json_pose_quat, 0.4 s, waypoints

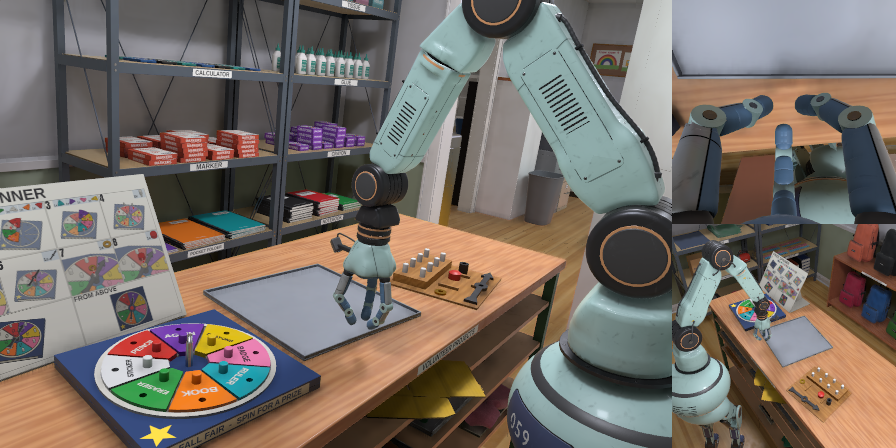R 254 -305 61, 0 1 -100, -100 0 0, 25, tips 0 -20 146, 18 10 147, -18 10 147. Base. Camera 570 582 502, -26 -93 -27, -97 24 10
{"arm": {"position": [0.254, -0.305, 0.061], "rotation": [0.004, -0.706, 0.708, 0.001], "gripper": 0.025, "thumb": [0.000, -0.020, 0.146], "index": [0.018, 0.010, 0.147], "middle": [-0.018, 0.010, 0.147]}, "base": [0.000, 0.000, 0.000]}

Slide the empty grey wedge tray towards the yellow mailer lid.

{"arm": {"position": [0.214, -0.324, 0.040], "rotation": [0.001, -0.711, 0.703, 0.001], "thumb": [0.000, -0.021, 0.146]}}
